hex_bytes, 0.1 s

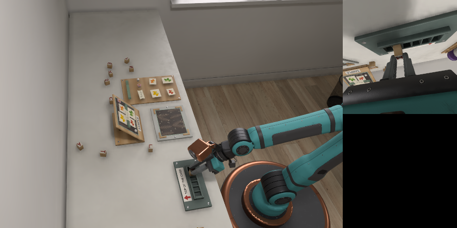R 172 1033 616, -70 70 -15, 21 0 -98, 17. Base. Camera 1907, 6 75 66, 100 -8 0

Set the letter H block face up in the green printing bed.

8217F7819800800800FF3800800800
